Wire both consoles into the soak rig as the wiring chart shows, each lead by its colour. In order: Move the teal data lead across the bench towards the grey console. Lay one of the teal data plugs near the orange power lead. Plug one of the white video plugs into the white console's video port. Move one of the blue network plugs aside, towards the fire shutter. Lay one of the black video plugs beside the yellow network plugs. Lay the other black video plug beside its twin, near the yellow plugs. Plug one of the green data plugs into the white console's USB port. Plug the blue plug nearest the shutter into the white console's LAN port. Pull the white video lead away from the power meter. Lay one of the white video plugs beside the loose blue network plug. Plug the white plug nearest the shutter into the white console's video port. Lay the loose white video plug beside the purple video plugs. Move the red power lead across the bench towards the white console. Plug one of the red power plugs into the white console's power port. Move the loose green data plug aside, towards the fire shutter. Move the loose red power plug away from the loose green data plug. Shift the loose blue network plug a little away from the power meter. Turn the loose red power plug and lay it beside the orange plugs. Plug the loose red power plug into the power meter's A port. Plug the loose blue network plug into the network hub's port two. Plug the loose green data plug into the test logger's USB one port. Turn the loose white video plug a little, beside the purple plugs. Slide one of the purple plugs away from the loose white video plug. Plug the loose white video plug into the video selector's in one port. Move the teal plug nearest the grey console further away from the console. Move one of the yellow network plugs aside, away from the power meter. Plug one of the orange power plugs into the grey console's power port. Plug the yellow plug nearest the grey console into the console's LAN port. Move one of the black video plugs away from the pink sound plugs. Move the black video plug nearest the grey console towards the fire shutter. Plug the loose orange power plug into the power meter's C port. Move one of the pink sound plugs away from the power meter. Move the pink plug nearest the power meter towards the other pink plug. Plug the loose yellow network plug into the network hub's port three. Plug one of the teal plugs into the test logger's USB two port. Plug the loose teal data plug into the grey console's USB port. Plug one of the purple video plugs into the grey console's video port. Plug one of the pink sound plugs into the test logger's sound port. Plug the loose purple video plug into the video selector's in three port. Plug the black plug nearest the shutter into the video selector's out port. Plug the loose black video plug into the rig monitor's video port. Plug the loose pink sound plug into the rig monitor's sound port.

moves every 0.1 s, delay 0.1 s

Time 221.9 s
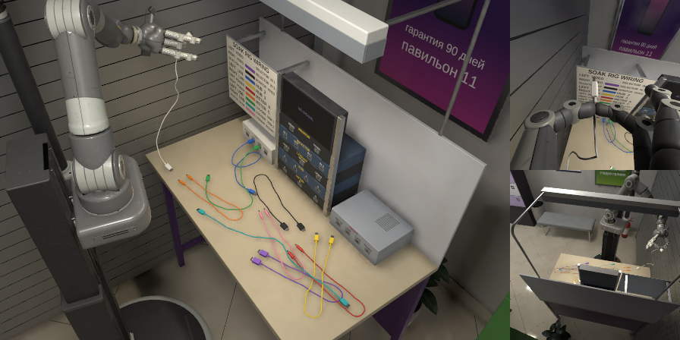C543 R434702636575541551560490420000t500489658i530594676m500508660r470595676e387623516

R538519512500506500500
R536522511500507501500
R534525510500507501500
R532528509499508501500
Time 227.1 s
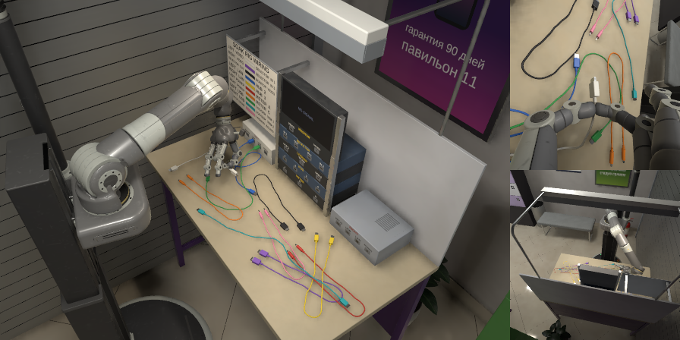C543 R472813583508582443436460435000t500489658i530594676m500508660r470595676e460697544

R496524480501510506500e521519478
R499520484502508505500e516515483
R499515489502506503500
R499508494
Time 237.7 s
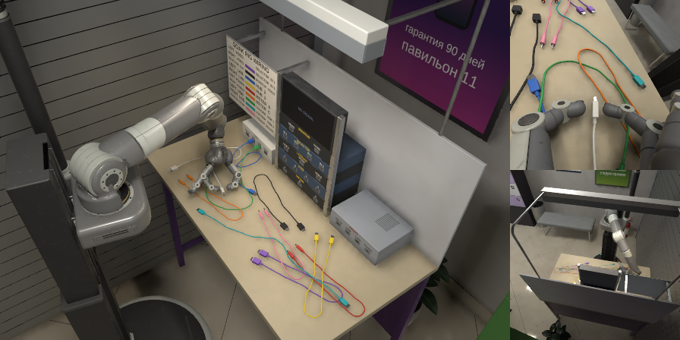C543 R466828570512569429405487470026t500473660i530625657m500523660r470625657e455710550

R504495511e501507499
R505497514t500501499e502512499
R506497512
R504497507
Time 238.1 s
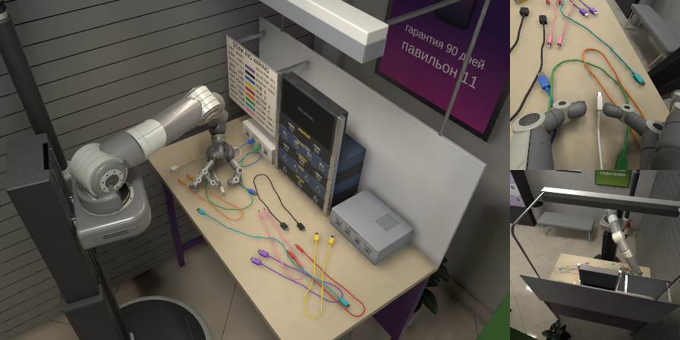C543 R468826575512570429405486471024t500475658i530625657m500523660r470625657e455712550

hold
hold
hold
R493502494500505500500e509503494
R487504490500509500500e512506489
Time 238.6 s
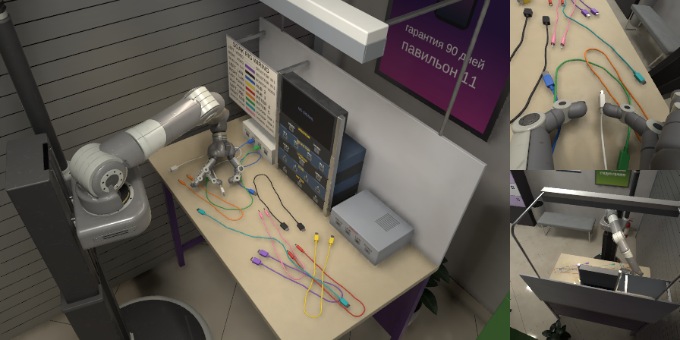C543 R468825576512569429405486470024t500475658i530625657m500523660r470625657e454713550

R491506492500507500500e508508493
R497509498
R499511501
R499511501
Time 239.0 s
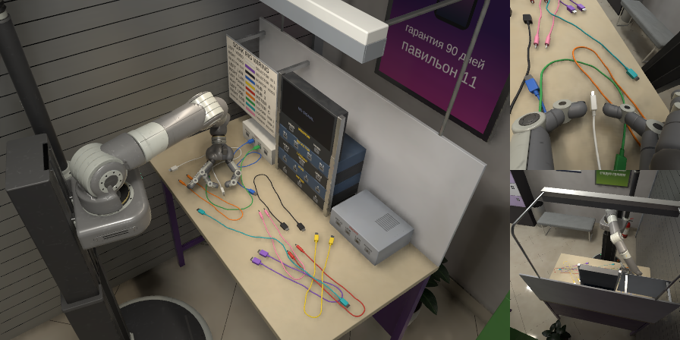C543 R464828573506569428403487479024t500475658i530625657m500523660r470625657e457716548

R500508500
R500506500
hold
hold
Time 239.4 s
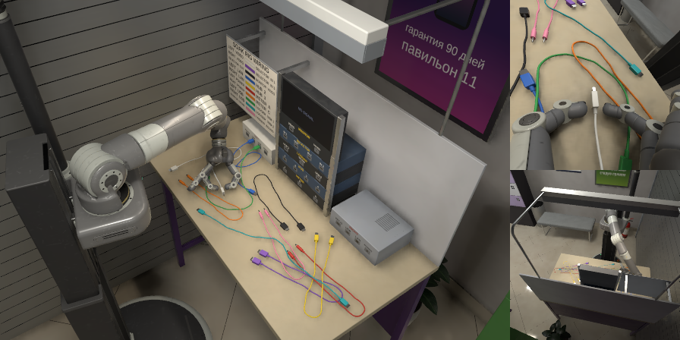C543 R464832573506569428403487479023t500476657i530625657m500523660r470625656e456719548

hold
Rt500503501m500495500
R499503500
Rt500504501m500495500
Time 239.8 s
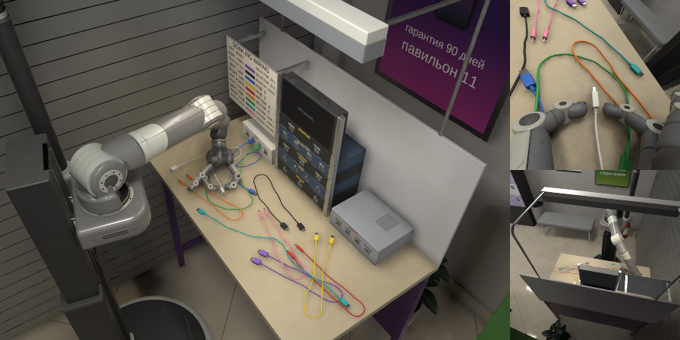C543 R464832573506569428403487479022t500476657i530625657m500522660r470626656e456719548

Rt500503501m500495500
Rt500503501m500495500
Rt500503501m500495500
Rt500503501m500495500
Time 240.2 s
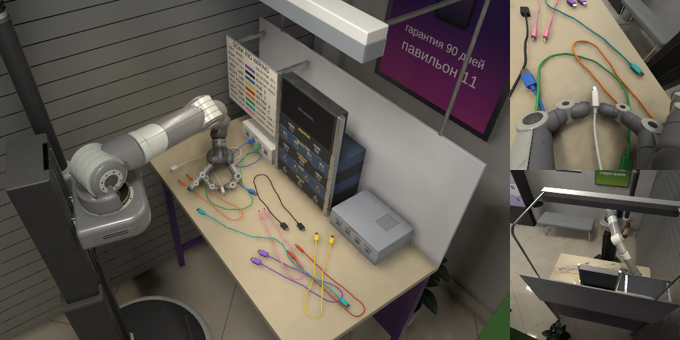C543 R465832573506570428403487479011t500480657i530625657m500515660r470626656e456719548

Rt500503500m500495500
Rt500500499m500498499
Rt500502499i500495504m500495497r500496503
Rt500503499i500493506m500494497r500492507
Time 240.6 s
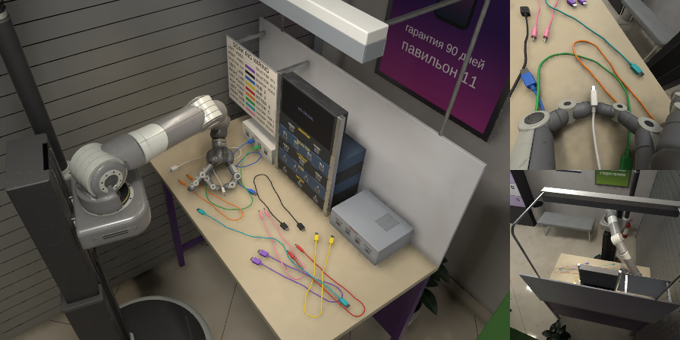C543 R465832573506570428403487479006t500482657i530625657m500512661r470626656e456719548

R499503500500500500500i500492506
Ri500492506r500493506
Ri500492506r500493506
Ri500492505r500493506
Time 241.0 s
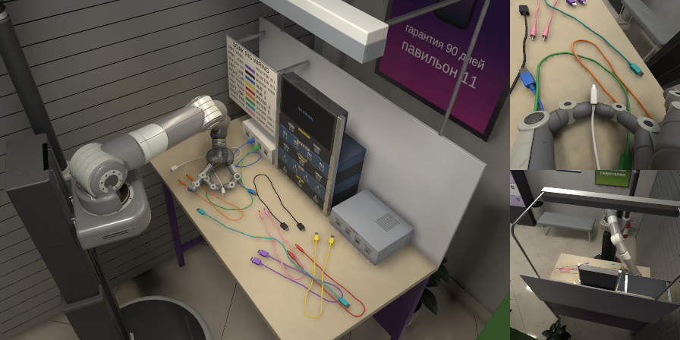C543 R464832574505570428403486479004t500483657i530616664m500510660r470623658e456719548

R500500500500500500500i500492505r500492506
Rt500503499i500492505r500492507
Ri500494504m500495498r500492506
Ri500494504r500492506
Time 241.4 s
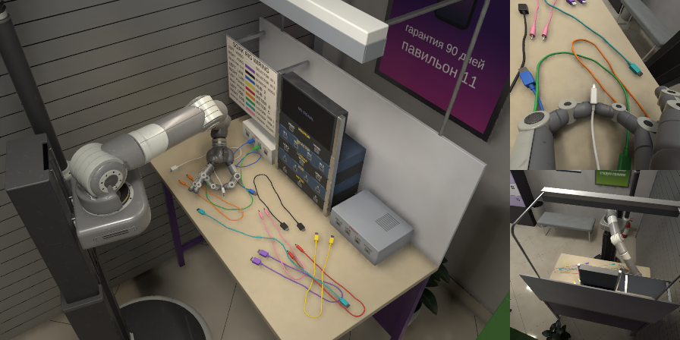C543 R464832574504570429403485479004t500483657i530606670m500510660r470620661e457719548

R500500500500500500500
hold
Rt500504499r500492506
hold
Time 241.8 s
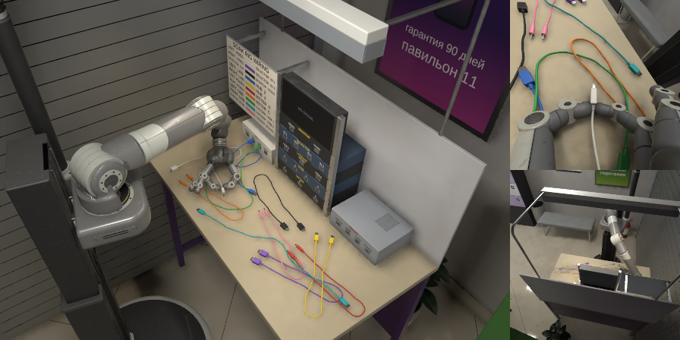C543 R464832574503570429404484479004t500483658i530601674m500510660r470617663e457719548

hold
Rt500503498i500501499m500496497
Rt500499499i500510494m500501498r500499500
Rt500495500i500516490m500508499r500506495
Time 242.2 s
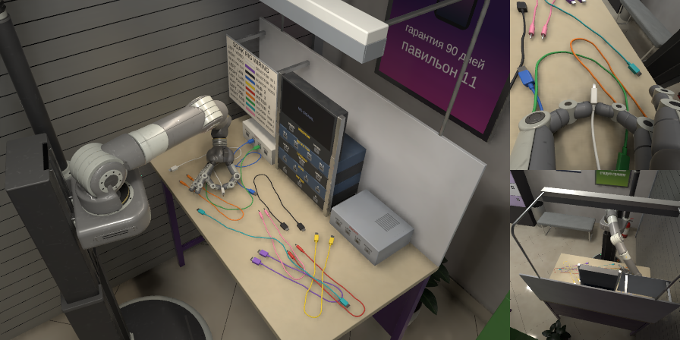C543 R464831574503570429404483479003t500483658i530600674m500510661r470616664e457719548

Rt500493500i500516489m500510500r500508493
Ri500515489m500509501r500508493
Rt500495501i500510492
Ri500506495r500502499
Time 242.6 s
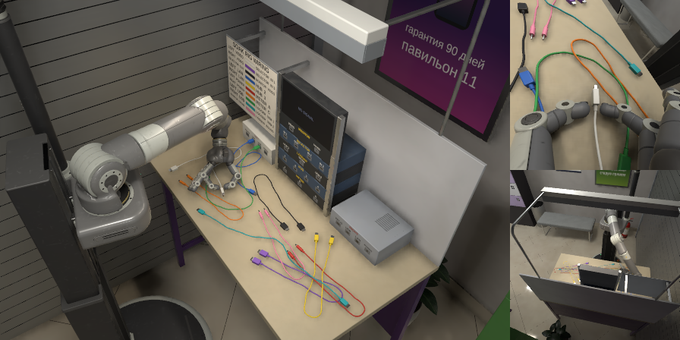C543 R464832574504570429403484479017t500479657i530619662m500519660r470623658e457719548

Rt500497501
R501501498
R501502495500500499500
R502502494500500498500t500498502
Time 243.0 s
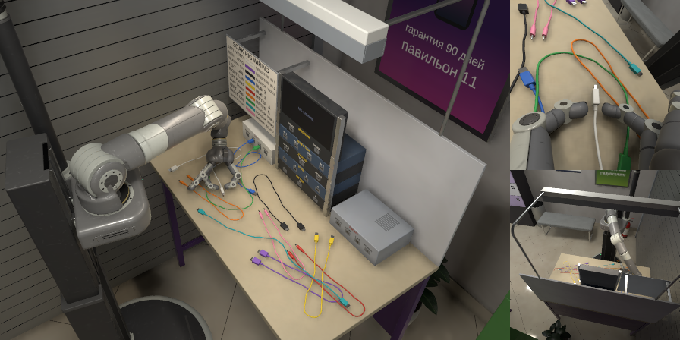C543 R464832574504570429403485479021t500477657i530624657m500521660r470624658e457719548

R501503496
R501503498r500502498
hold
Rt500497503r500502497
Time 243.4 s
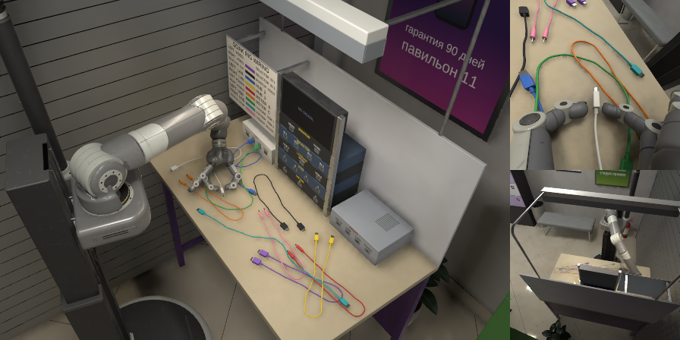C543 R465832573506570429403487479021t500477657i530624657m500521660r470624658e457718548

Rr500503497
Rr500504496
Rt500503502m500495500r500502498
Rt500504501r500501499
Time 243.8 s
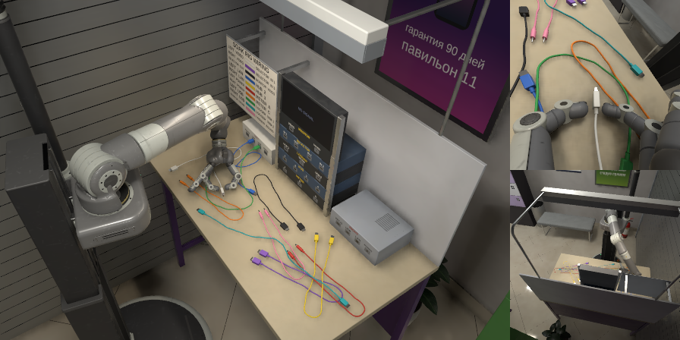C543 R465832573506570429403487479020t500477657i530624657m500521660r470624658e457718548

Rm500495500
Rt500503501m500495500
Rt500503501m500495500
Rm500495500
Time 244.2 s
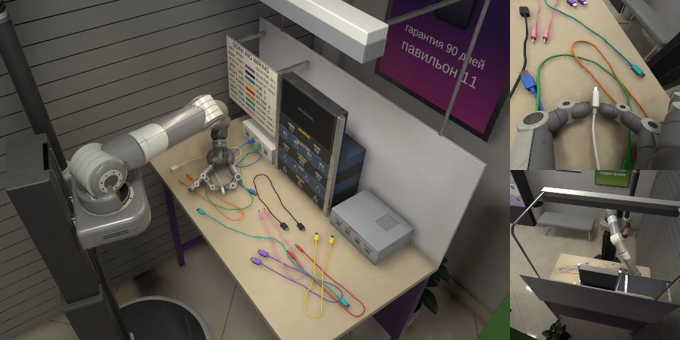C543 R465832573506570429403487479011t500481657i530624657m500515660r470624658e457718548

Rt500499500m500499499
Rt500501499i500498502m500496498r500499500
Rt500503499i500493506m500494497r500495504
Rt500503499r500493506
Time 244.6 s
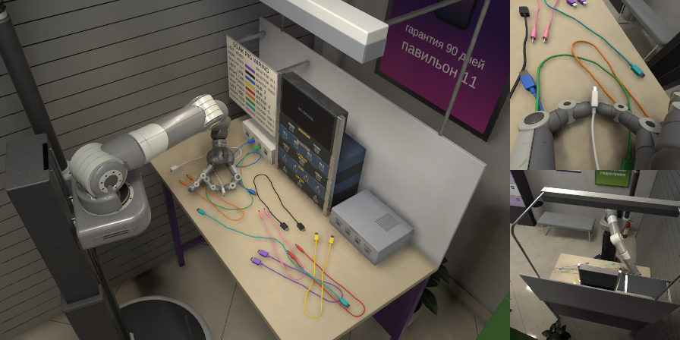C543 R465832572506570429403487479008t500482657i530624657m500513660r470623658e457718548

Ri500492506r500492506
Ri500492506r500492506
Ri500492506r500492506
Ri500492505
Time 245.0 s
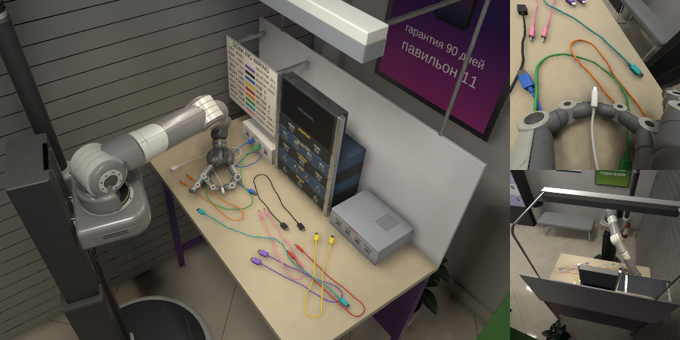C543 R464832573504570429403485479006t500482657i530615665m500512660r470618663e457718547

hold
Ri500495503
R503496497499499498500t500505498i500495503m500491495
R504484495499498498500t500508497i500494503m500487493r500494504
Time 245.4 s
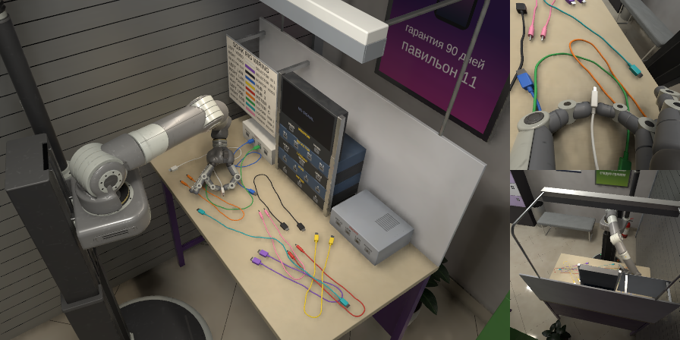C543 R464832573504570429403484479006t500482657i530607670m500512660r470617664e458718547

R508479493499494500500t500508496r500496503
R511481491499489503500t500507497i500495503m500489494
R513487489498487506500t500506497i500494503m500490495r500502499
R514492489497486507500t500507497m500489494e510496490
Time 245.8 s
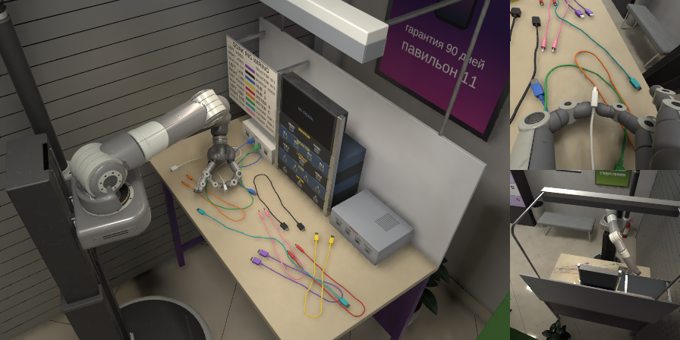C543 R468824570509570429406482470005t500483657i530600674m500511660r470607671e460711545

R513494491497485507500t500508496i500497501m500487493e509497490
R512494491497485507500i500498500e509496489
R511493492497485507500i500499500
R510495493497485508500
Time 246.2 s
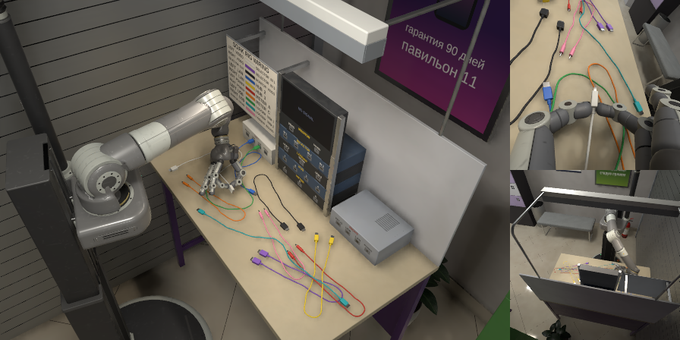C543 R474821565518568429418471451005t500483658i530595676m500511660r470608670e465708540

R510494495496486508500
R509493495496486508500
R509493495495486508500
R510492495494487508500e506501492
